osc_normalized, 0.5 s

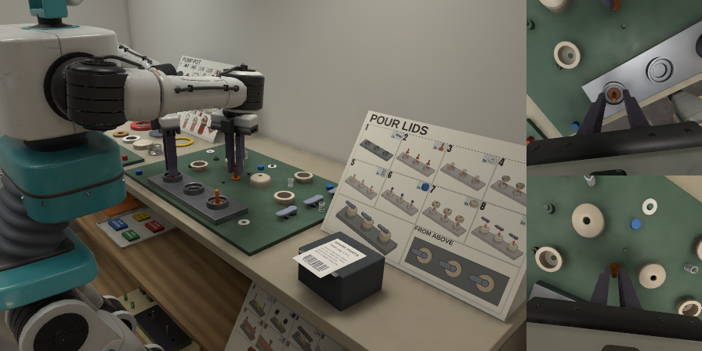R 522 36 44, 0 0 -100, 33 -94 0, 17. L 362 122 62, 0 0 -100, -35 -94 0, 38. Base. Camera -210 -927 528, 61 70 -39, 75 -66 -1

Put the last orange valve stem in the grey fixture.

[0.000, 0.000, 0.000, 0.000, 0.000, 0.000, 0.90, 0.011, 0.003, 0.102, 0.000, 0.000, 0.000, 0.41, 0.000, 0.000, 0.000]
